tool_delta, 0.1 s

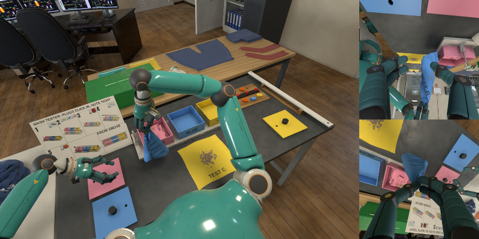R -181 541 498, -14 99 4, -60 -5 -80, 0, tips 0 -7 143, 12 7 145, -12 7 145. L -340 660 382, 63 72 30, -44 1 90, 46, tips 0 32 145, 12 -31 147, -12 -31 146. Base. Camera 850, -6 71 70, 100 9 0

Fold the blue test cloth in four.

R496502482499498512500t500505498i500496498m500496498 L498499500499492501502t500500500i500499500m500500500
